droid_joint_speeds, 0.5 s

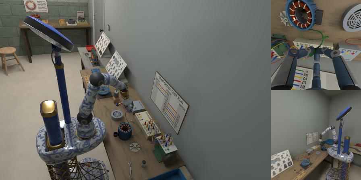R joints 17 11 38 124 -31 41 -21, 455 70 220, 25 -16 -96, 45 89 -3, 4, tips 0 -13 145, 6 6 143, -5 6 143. Torso joints 584. Base. Camera -59 -966 1302, 37 71 -59, 92 -39 11

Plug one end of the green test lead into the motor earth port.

[0.00, -0.41, -0.11, 0.11, 0.28, -0.11, 0.93, 0.90, 0.000, 0.000, 0.000, 0.000, 0.000, 0.000, 0.000, 0.000, 0.000, 0.000, 0.000, 0.000, 0.000]
